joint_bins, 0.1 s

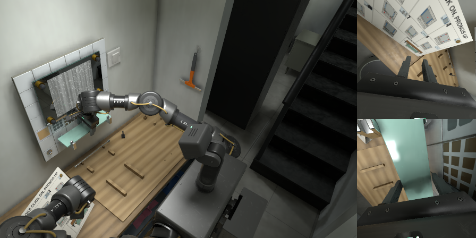R joints 116 -11 -130 43 -67 37 -119, 705 -53 333, 26 -1 -97, 96 -5 26, 77. L joints 129 39 -125 139 -57 -12 -132, 466 238 267, 41 -11 -91, 61 -70 36, 30. Torso joints 763. Base. Camera -57 506 1315, 31 -64 -70, -84 -54 12

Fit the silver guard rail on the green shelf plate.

128 128 129 129 128 127 128 179 128 128 128 128 128 128 128 69 128 128 128 128
